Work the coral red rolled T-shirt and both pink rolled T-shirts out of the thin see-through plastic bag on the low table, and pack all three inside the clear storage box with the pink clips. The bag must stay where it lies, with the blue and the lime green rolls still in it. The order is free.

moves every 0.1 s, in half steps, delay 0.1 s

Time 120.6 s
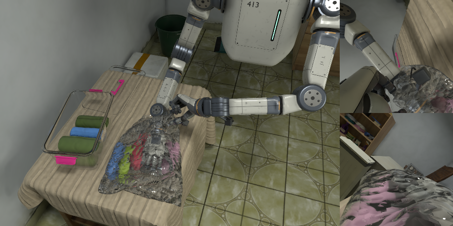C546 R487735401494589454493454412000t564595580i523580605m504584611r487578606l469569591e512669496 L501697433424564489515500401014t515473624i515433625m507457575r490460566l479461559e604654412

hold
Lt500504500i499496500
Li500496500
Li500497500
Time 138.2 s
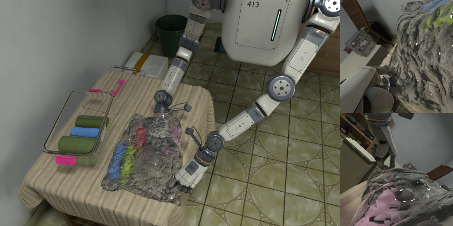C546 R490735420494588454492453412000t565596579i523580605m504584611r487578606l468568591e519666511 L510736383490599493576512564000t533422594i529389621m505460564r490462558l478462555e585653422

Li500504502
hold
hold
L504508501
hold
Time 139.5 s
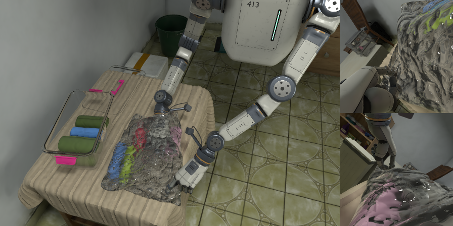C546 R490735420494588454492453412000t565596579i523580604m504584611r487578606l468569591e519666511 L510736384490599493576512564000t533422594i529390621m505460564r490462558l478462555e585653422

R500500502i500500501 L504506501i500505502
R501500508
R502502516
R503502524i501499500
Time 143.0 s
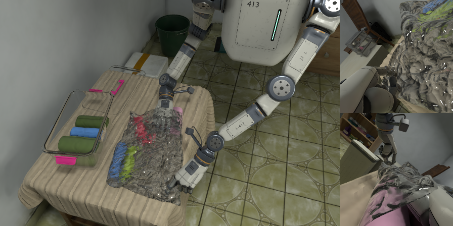C546 R494735448494588453492452412000t565596579i523580605m504584611r487578606l468568591e530659524 L509736383490599492576513564000t533422594i529390621m505460564r490462558l478462555e585653422

R512502541l501500500
R509500539t500499500i501500500 Li500505501
R509500535
R508500527
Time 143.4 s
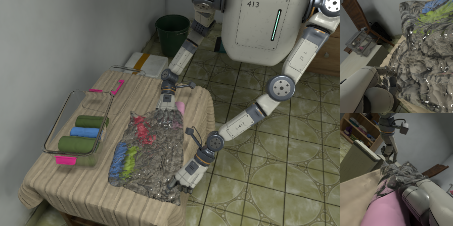C546 R496735457494588453492453412000t564596579i523581605m504584611r487578606l469568591e533657527 L509736383490599492576513564000t533422594i529390621m505460564r490462558l478462555e585653422

R504500518
R501500510 L504506501
Rt500500501
Li500506503
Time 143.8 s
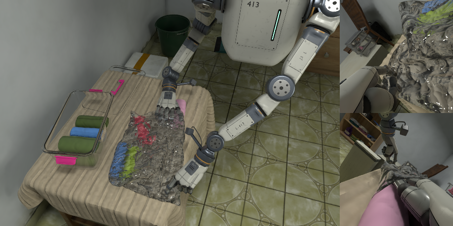C546 R497735460494588453492452412000t564595580i524581605m504584611r487578606l469568591e535655528 L509736383490599493576512564000t533422594i529390621m505460564r490462558l478462555e585653422

Ri499499499
Rl499500500
Rt500500499 Li500505502
hold
Ri500499500
L506506503
Li500504501
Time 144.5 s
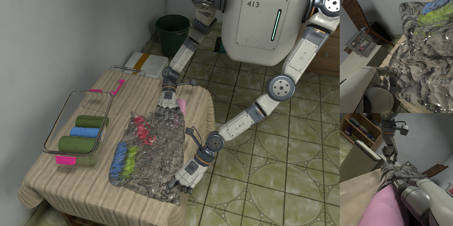C546 R497735460494588453492453412000t564595580i523580605m504584611r487578606l468569591e534655528 L509736383490599492576513564000t533422594i529391622m505460564r490462558l478462555e585653422

R499500496l501500500
R498500488 L504508501
R497500478
R496500472
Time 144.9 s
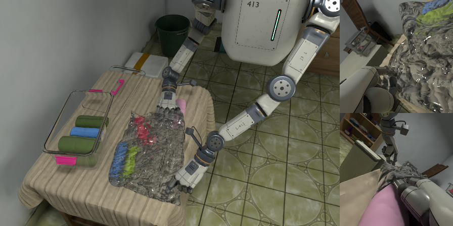C546 R497735458494588453492453412000t564595580i523580605m504584611r487578606l469569591e534656528 L509736383490599493576512564000t533422594i529390621m505460564r490462558l478462555e585653422

R494498469i500501500
R493498467
R495498466e477504495
R495498466t500501500e471502498
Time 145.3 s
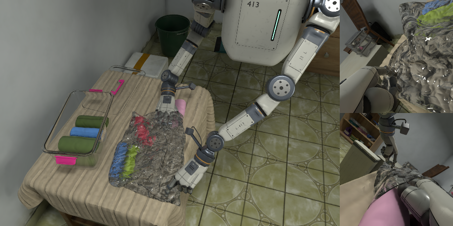C546 R496735453494588453492453412000t564595580i523580605m504584611r487578606l469569591e532657526 L509736383490599492576512564000t533422594i529390621m505460564r490462558l478462555e585653422

R493500467e477506493
R495500464500498500500e484510488
R495498466e488510487
R495498466
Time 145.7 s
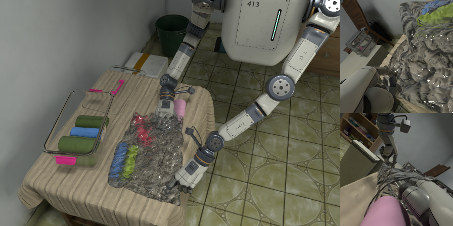C546 R495735445494588453493453412000t565596580i523581605m504584611r487578606l469569591e527658525 L509736383490599492576512564000t533422594i529390621m505460564r490462558l478462555e585653423

R494500469
R494500471 Li501504502
R497500478
R498500486
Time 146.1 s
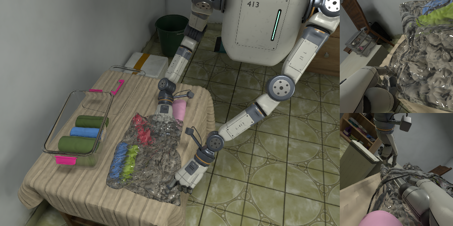C546 R493735438494588453493452412000t564596580i523581605m504584611r487578606l469569591e525660522 L509736383490599492576512564000t533422594i529390621m505460564r490462558l478462555e585653422

hold
R500500498502500500500
L505506503i500503501
hold
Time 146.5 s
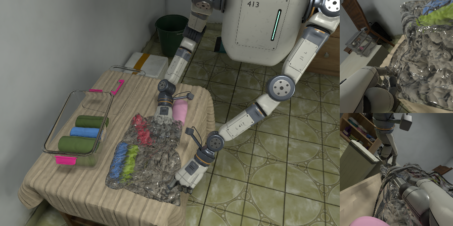C546 R493735436494588453493453412000t564596580i523581605m504584611r487578606l469569591e524661521 L509736383490599492576513564000t533422594i529391622m505460564r490462558l478462555e585653422

hold
Li500503501
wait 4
Li500504501
R500500498
R497500494
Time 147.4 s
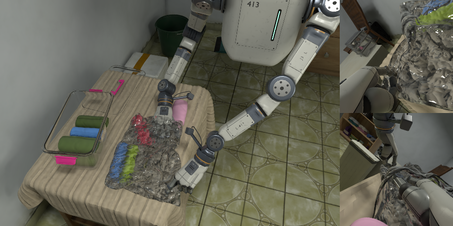C546 R493735436494588453493453412000t564596580i523581605m504584611r487578606l469569591e524661521 L510736384490599493576512564000t533422594i529390621m505460564r490462558l478462555e585653422

R496502486
R493502479500498500500 L504506501
R490502473
R490500469500498500500 L504508501
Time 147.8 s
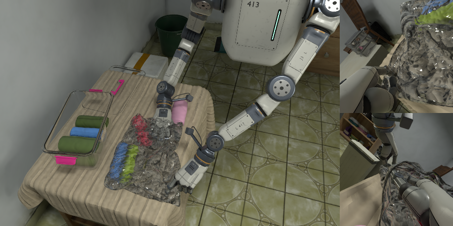C546 R492735433495588453494453412000t564596580i523581605m504584611r487578606l469569591e522661520 L510736383491599493576512564000t533422594i529390621m505460564r490462558l478462555e585653422

R490502469500498500500
R488502469500498500500 L505506503
R488502471
R485502478500498500500
